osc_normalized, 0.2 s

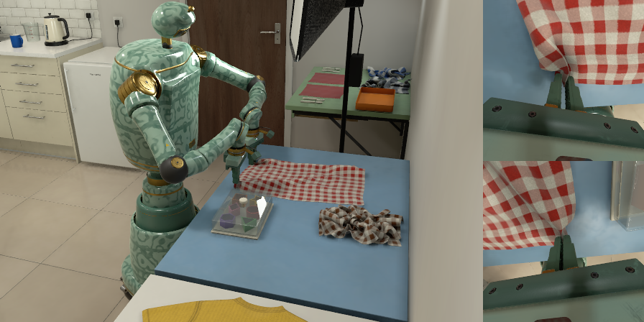R 376 -115 822, -7 10 -99, 1 -99 -10, 2. L 373 113 793, 2 -1 -100, -31 -95 0, 8. Base. Camera 888 -1595 1638, -28 86 -43, 95 30 -2

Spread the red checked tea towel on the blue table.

[0.000, 0.000, 0.000, 0.000, 0.000, 0.000, 0.95, -0.004, -0.001, 0.000, 0.000, 0.000, 0.000, 0.84, 0.000, 0.000, 0.000]
